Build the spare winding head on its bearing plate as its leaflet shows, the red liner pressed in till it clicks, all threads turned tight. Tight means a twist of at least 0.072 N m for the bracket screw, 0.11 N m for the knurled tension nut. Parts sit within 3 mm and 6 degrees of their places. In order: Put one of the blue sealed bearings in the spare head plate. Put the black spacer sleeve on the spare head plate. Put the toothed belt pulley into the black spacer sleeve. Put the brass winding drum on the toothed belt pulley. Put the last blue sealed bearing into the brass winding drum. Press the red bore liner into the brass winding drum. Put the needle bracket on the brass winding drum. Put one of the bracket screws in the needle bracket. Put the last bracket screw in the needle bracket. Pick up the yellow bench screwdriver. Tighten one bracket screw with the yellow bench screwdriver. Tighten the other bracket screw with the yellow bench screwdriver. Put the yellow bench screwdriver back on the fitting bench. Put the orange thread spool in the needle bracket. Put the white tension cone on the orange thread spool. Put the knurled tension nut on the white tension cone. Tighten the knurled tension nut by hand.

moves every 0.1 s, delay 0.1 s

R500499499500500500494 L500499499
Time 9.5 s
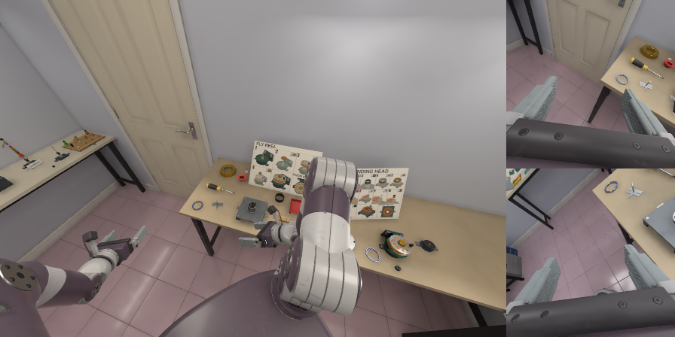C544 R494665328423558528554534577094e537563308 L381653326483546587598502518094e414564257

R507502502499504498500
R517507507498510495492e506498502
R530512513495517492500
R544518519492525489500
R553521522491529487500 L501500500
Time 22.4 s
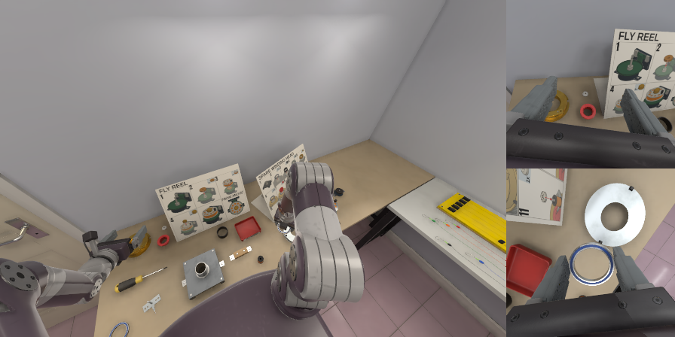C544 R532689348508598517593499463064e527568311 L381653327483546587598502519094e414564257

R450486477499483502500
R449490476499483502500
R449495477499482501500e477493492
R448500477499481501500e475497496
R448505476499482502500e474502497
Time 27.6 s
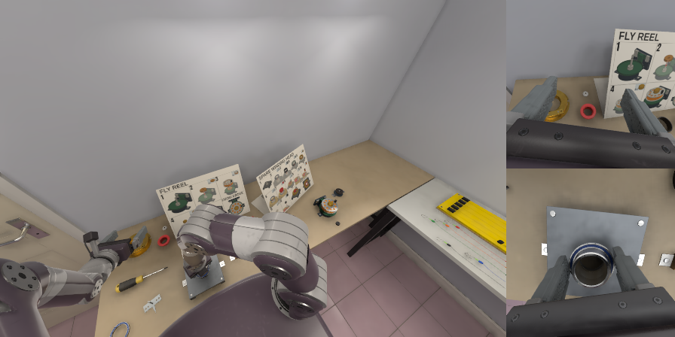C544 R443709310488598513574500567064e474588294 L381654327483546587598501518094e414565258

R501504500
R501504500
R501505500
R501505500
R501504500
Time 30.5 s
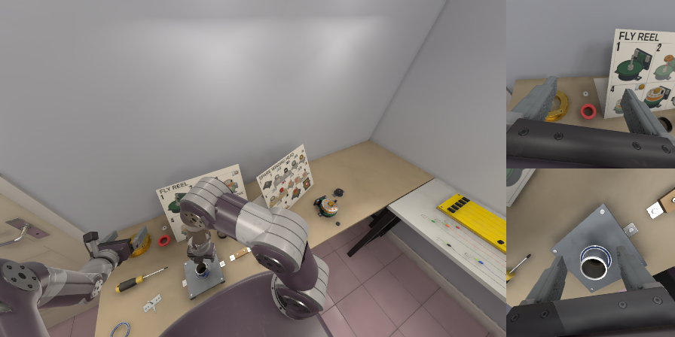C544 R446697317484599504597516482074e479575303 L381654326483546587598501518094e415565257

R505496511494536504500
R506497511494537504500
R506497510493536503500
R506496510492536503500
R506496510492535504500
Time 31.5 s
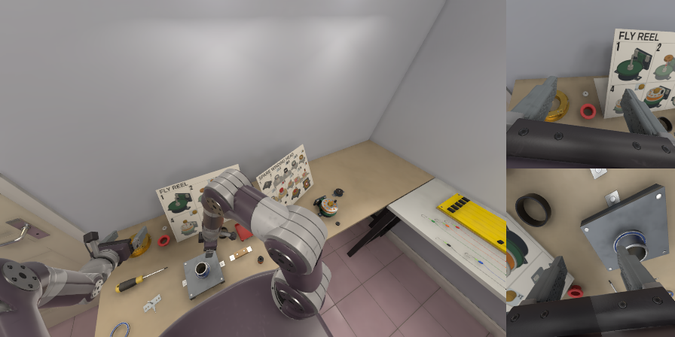C544 R451693328475597502502503400074e487574310 L381654326483546587598501518094e414565257

R506500511491535504500
R506500512491535503500
R506501511490535503500
R506503510489535503500
R505504510488535503500
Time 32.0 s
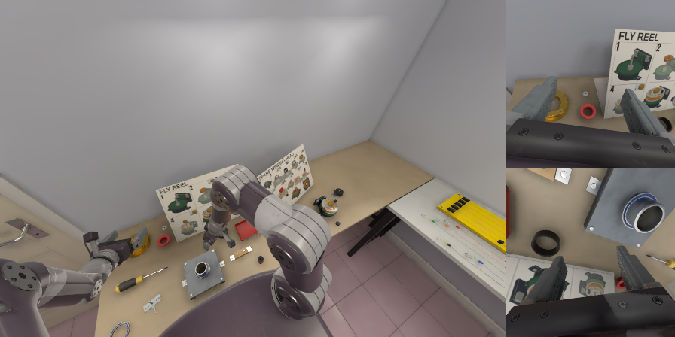C544 R453694334471596503442485420074e490575314 L381654326483546587598501518094e414565257

R505504510487534504500
R505504510486534504500
R506505510486534504500
R505505510487534504500e501505516 Le501500500
R505505510488534503500
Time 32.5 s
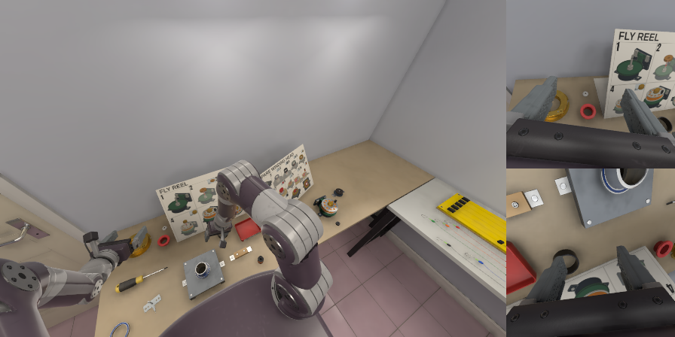C544 R455697340466594500409466476074e491578322 L381654326483546587598501518094e415565257

R505505510488534503500
R505506510488534502500
R506505510488534502500
R506505510487534502500
R505505510486534502500
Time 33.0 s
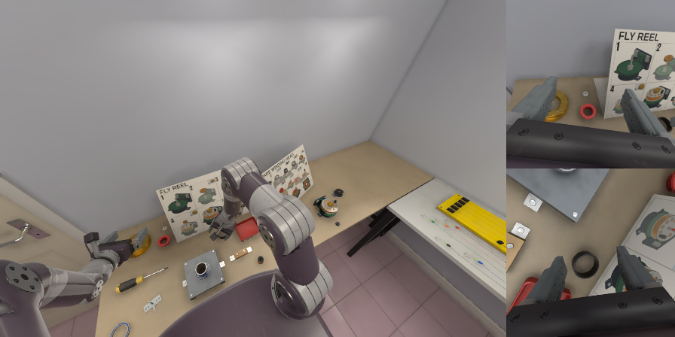C544 R458701345462593501416465542074e492581328 L381655326483546587598501518094e415566257

R505505510485533502500
R505505510484533503500
R504505509483532506500
R504505510483532508500
R504504510484531509500
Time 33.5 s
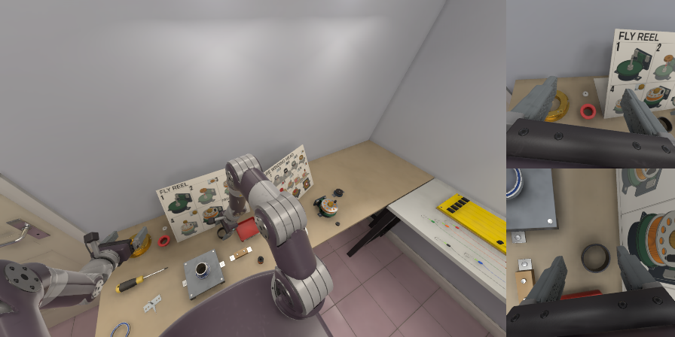C544 R460704350456590498459482590074e494585337 L381655326483546587598501518094e415566257

R504504510486530511500
R503503509489524510500
R502502507493517508500
R501501504497510505500
hold
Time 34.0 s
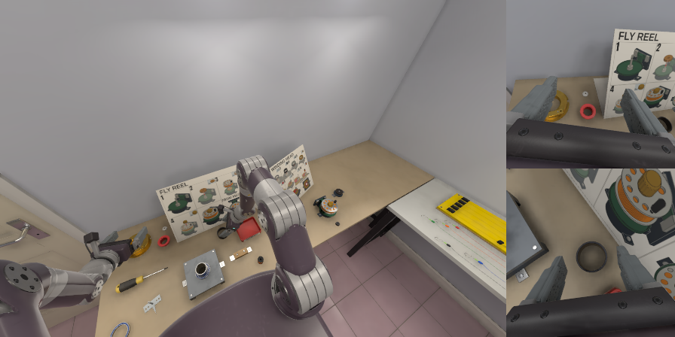C544 R461706355442582502503500600074e499591341 L381654326483546587598501518094e414566257

R500499499500501501500
hold
hold
R498504499
R492513498
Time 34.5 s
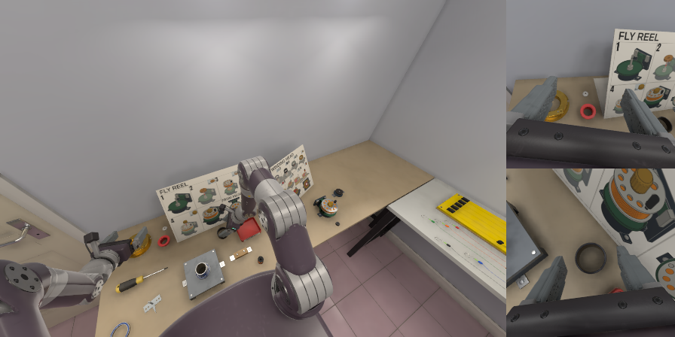C544 R460707355441581503505500600074e499592342 L381654326483546587598501518094e414566257

R489520497
R489523497
R493521498
R497518499
R500511499
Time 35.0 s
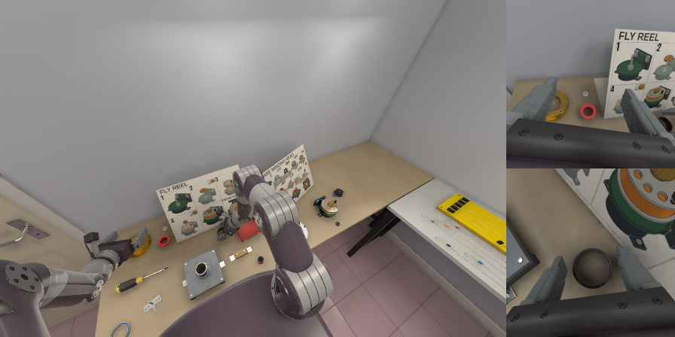C544 R456718355441581503505500600074e495602342 L381655326483546587598501518094e415566257

hold
R501500499
hold
hold
R501499500500500500460
R501499500500500500460
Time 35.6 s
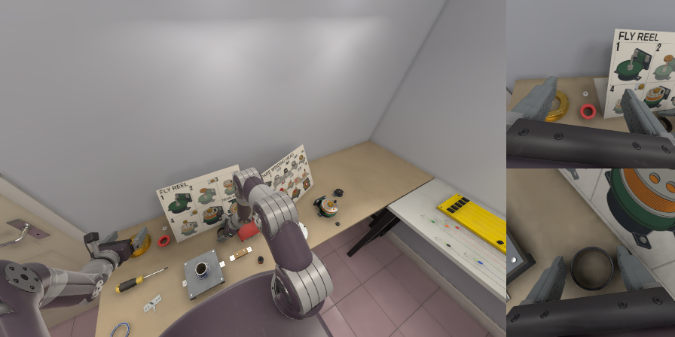C544 R456719354441581503505500600072e495604342 L381654326483546587598501518094e415566257

R501499499500500500460
R500499499500500500490
R500499499500500500490
R501499499500500500490
hold
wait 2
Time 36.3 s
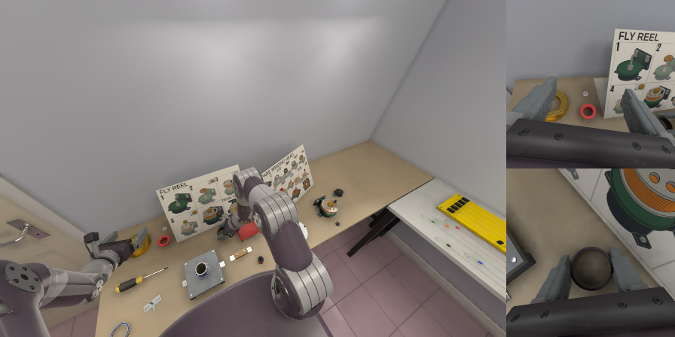C544 R456719354441581503505500600057e495604342 L381654326483546587598501518094e414566257

hold
R500490499
R500479498
R498468493500498500500
R496462485500497500500
R493459475500495500500
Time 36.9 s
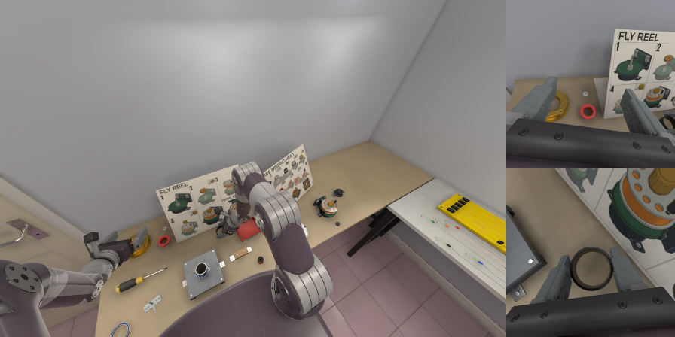C544 R455708352442581502503500600057e495592339 L381655326483546587598501518094e414566257

R490460465500493501500
R487471455499492501500
R485483448499491501500
R484493445499491500500
R484497444499491500500
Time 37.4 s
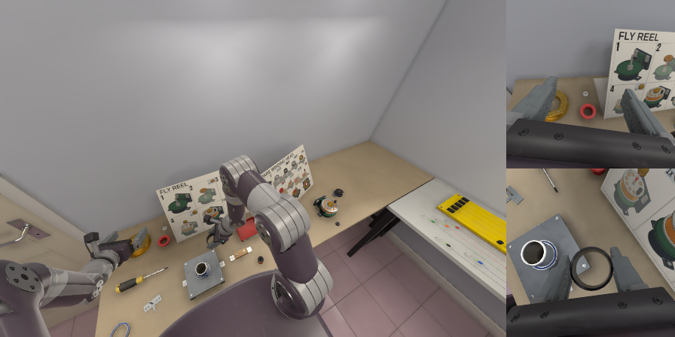C544 R448695329442581494490500599057e488579325 L381654326483546587598501518094e414566257

R484499444500492501500
R486500448500492501500
R491505463499494500500
R495509480499496500500
R499507492
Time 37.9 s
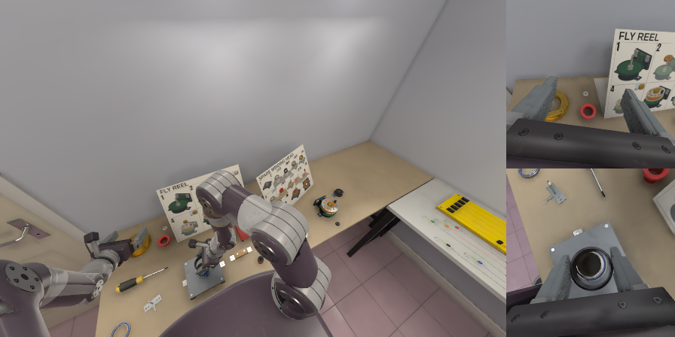C544 R442697309443581488479500598057e478581313 L381654327483546587598501519094e415566258

R501502498
hold
R501499499
hold
hold
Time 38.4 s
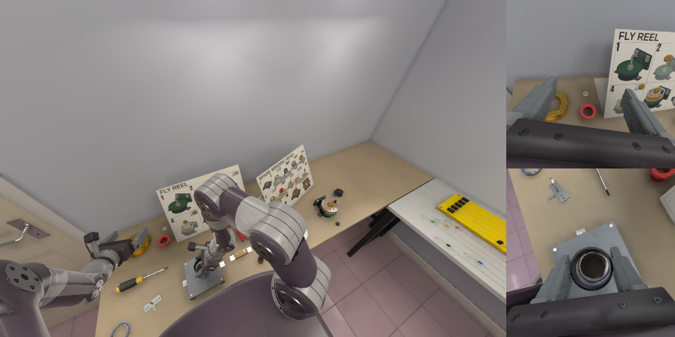C544 R442698308443581487478500598057e478582313 L381654326483546587598501518094e415566257

R499501499
R497503498
hold
hold
hold
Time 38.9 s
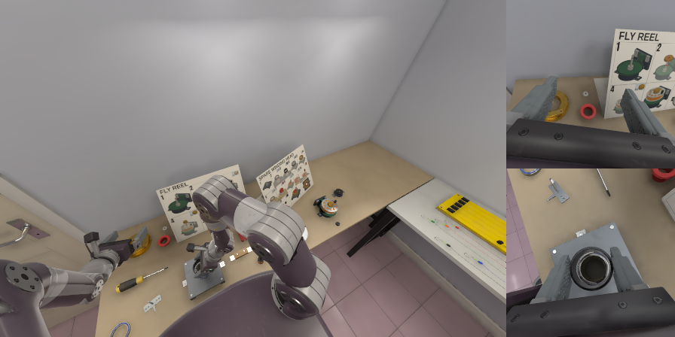C544 R441699307443581487478500598057e477583312 L381655326483546587598501518094e415566257

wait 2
R501502500
R501504500
R501505499
R501505499
R501505499
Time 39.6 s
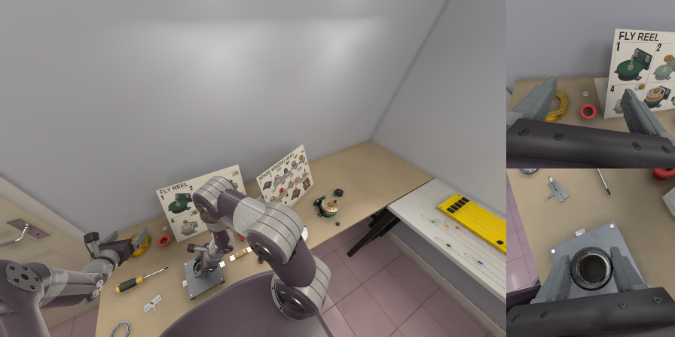C544 R440701307443581487478500598057e476585313 L381655326483546587598501518094e415566257

R501504500
R501504500
R501505499
R501505499
R501505500
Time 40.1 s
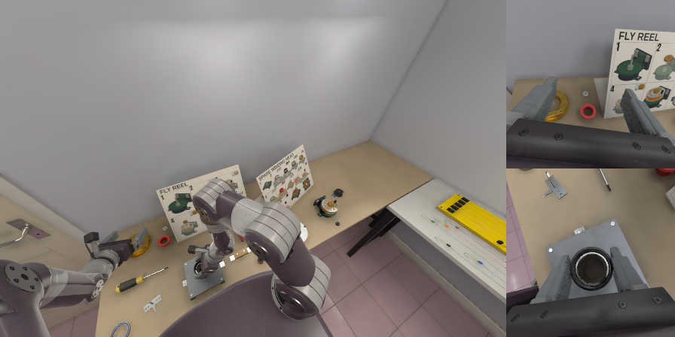C544 R440704307443581487478500598057e475588313 L381655326483546587598501518094e415566257

R501505500
R501505500
R501504499
R501504499
R501504500
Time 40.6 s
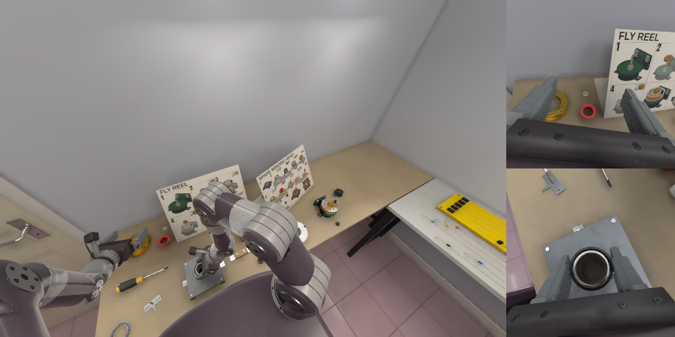C544 R440707307443581487478500598057e474591314 L381655326483546587598501518094e415566257

R501504500
R501502499
R501499499
hold
hold
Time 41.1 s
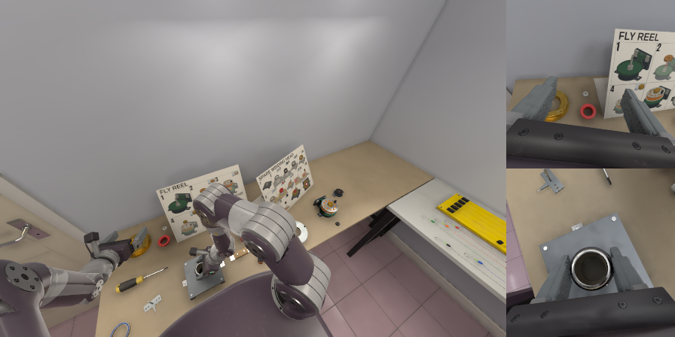C544 R440708307443581487478500598057e474592314 L381655326483546587598501518094e415566257

hold
hold
hold
R501499500500500500513
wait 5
L502499499500500500484
R501491499 L508502500498497496500
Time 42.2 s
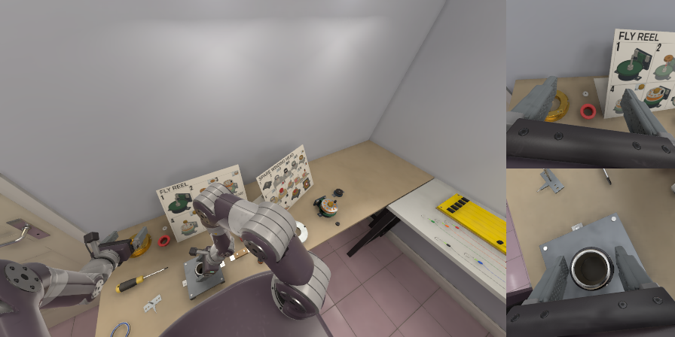C544 R440708307443581487478500598070e474592314 L381655326483546587598501518094e415566257

R502482499 L517505501496494490460
R508476501500496500500 L529508503496489482460
R515476504501490499496 L539511504498485474460
R527485509501480497500 L545513506501483470467
R541497513502471495492e513493518 L545513507503482469472e512500520
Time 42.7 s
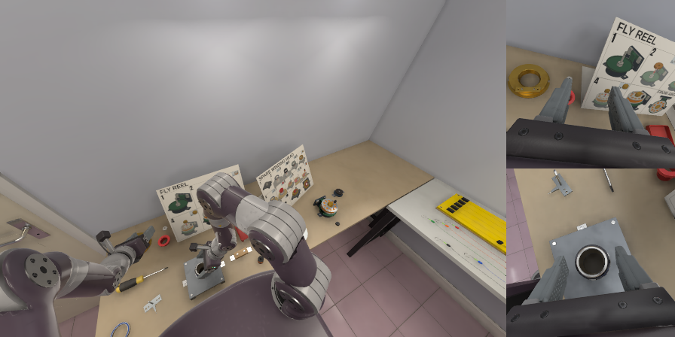C544 R446698309447582480464499593070e480581318 L396660329484555582586468539043e422564262

R550503517503465494500e515498516 L544513507503481469500e512501522
R554504519504463494497 L544513506503481469500
R556505521505463495500 L545513505502481468500
R555504520506463495496 L545512505501481468500
R554505519507463495500 L544512505499481469500
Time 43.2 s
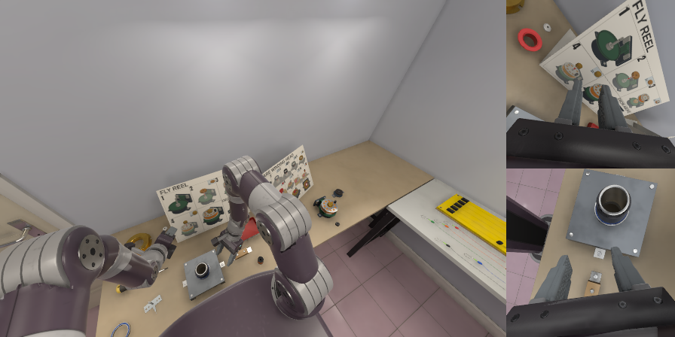C544 R473701318474588461415498553055e493581332 L419668332489560579537428559026e431566271

R553505520507462495497 L543513505498481469500
R553504521507462496500 L542513505497480469500
R553504522507463497496 L542513505496480470500
R553504521508463498500 L542512504495479470500
R551504522508462499497 L541512504494479471500
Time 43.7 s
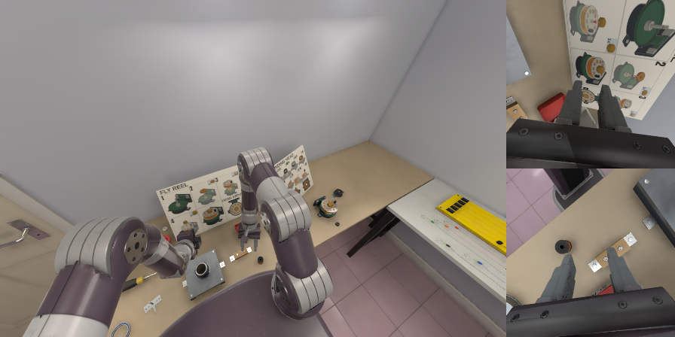C544 R500703329502594465401498489048e502580339 L441675335496569573471429565026e444568277

R551503522507462500500 L541512504493478471500
R550503523507463501496 L541512505492477471500
R549503523507463502500 L540512505492477472500
R549503523507462502497 L540511505491476474500
R548502523506462503500 L539511504490476475500
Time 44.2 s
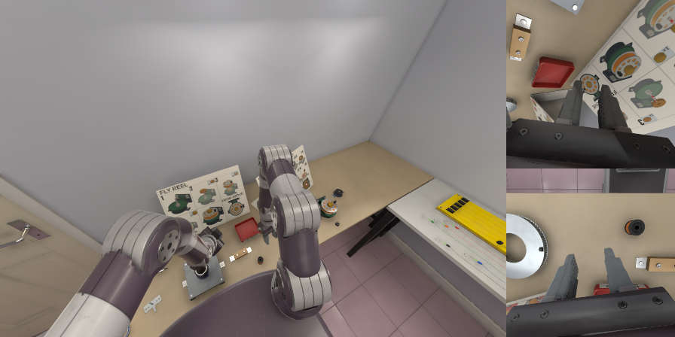C544 R526705341514598483429498429038e518580342 L463682338504578562418466547026e455571281

R547501523505463504496 L539511504490475475500
R548501524504463504500 L538511504490474475500
R547502523503463504497 L537510504490474476500
R542502520503467504500 L533508504491477479500
R535501517502472504500 L527507503492480483500
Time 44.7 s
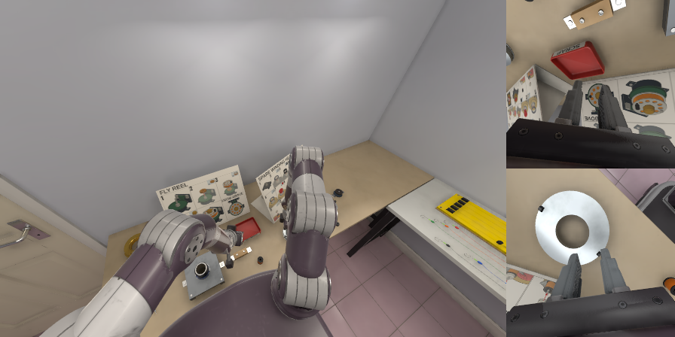C544 R549707353510600498486499401031e540581342 L482689340512585551401511506026e464577283

R531500515501475503497 L523506502492482485500
R526500512500479502500 L519505502493485488500
R520500508500485501500 L515503502495489490500
R516500506500488501500 L512502501496491492500
R515499506500489502500e513504498 L511501500497491493500
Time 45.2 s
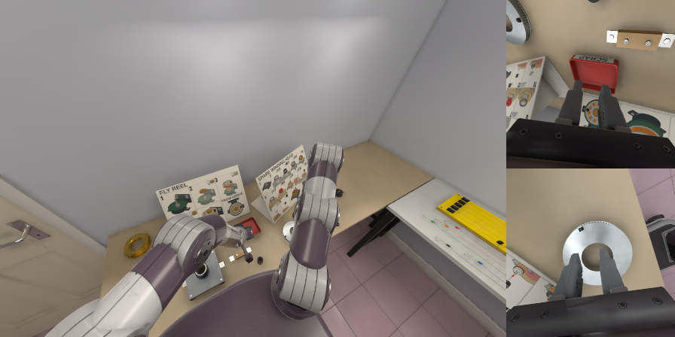C544 R561709358505600501520500402028e553582346 L492693341518587545407530478026e466582284

R515499507500489502500e512505494 L511502500496491493500
R515499507500488503500 L511504500496491493500
R515495509500486503500 L518502502494485489500
R515499507499486502500 L527507502490477484500
R511500504499490501500 L533509503488473481500
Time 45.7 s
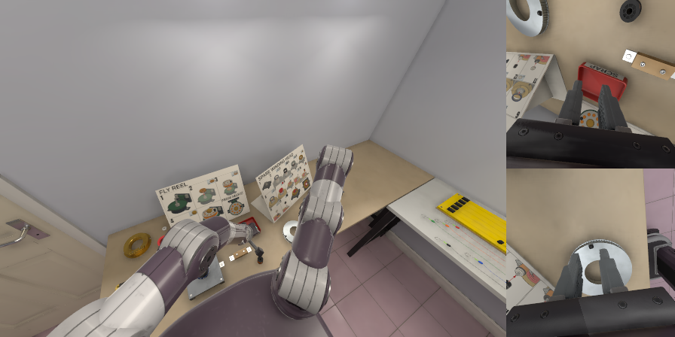C544 R569707362500600500540500408028e559583344 L501693343523588541424542451026e468586283

R505500501 L535509504487472481500
L535508503486471481500
L534508503485471481500
L534508503484472482500
L533508504484472483500
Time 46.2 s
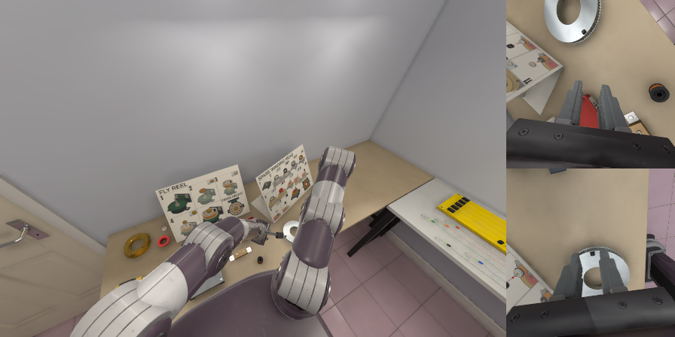C544 R570707363500600500544500410028e560583343 L519699345533589531475540412026e475595288

L533508504484472483500
L535507504483472482500
L534507503484473481500
L533506504486475480500
L528505504490480482500
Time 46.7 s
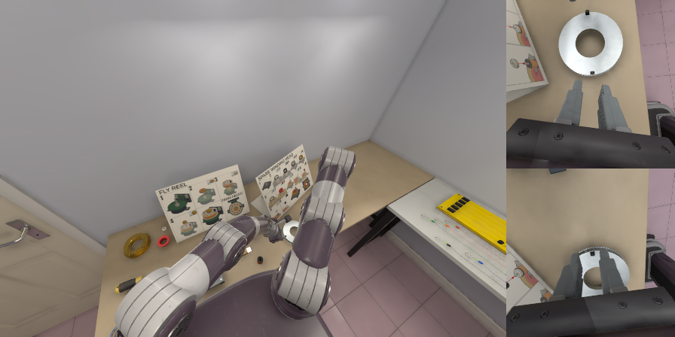C544 R570707363500600500543500410028e560583343 L537703347548584525530511405026e481606292

L520503503494486486500
L511501501497492492500
hold
hold
hold
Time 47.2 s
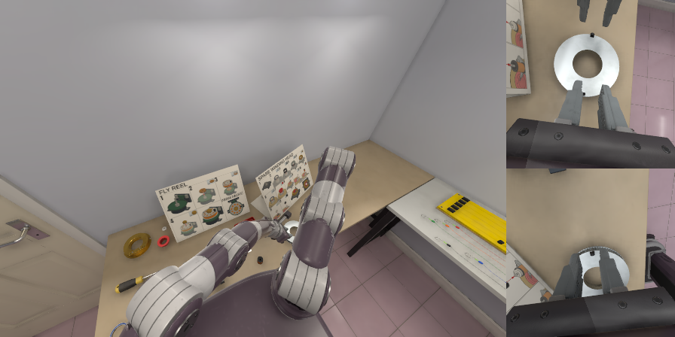C544 R570707363500600500543500410028e560583343 L543704348555579527543500410026e482611291

hold
hold
R498498498 L498499498
hold
L499498498
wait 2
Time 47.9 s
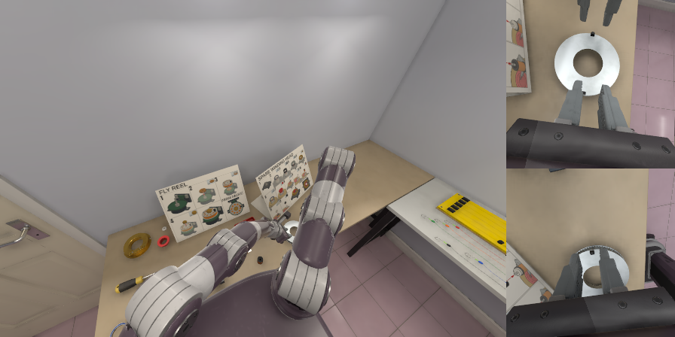C544 R570707362500600500543500410028e559583343 L542704348555579527543500410026e481611291

R498506497501500500495 L502506502500500499496
R496513496501500500493 L503512505500500499494
R496517497500500500500 L503515506
R497517497 L503515505
R498514498 L501513502
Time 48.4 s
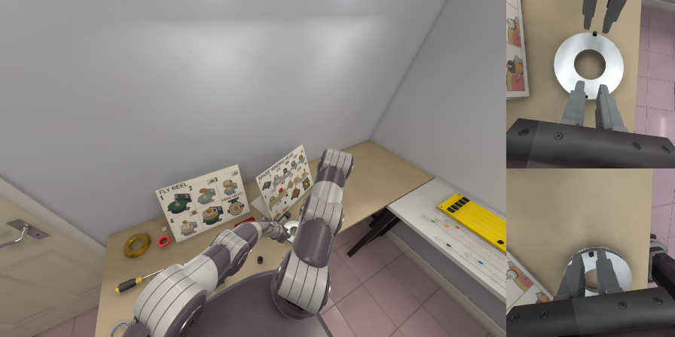C544 R569713361500600500544500410021e560589345 L544709350556579526543500410020e482618293

R498510498 L500510500
R499504498 L499505499
hold
hold
hold
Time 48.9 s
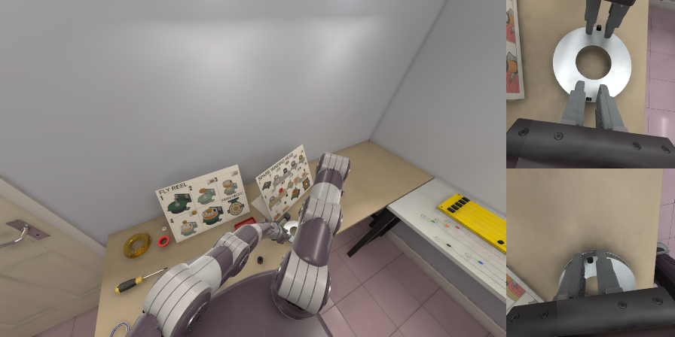C544 R568717361500600500544500410021e560591346 L544713351556579527543500410020e482621293

R500499500500500500479 L500499499500500500480
hold
R499499499
hold
hold
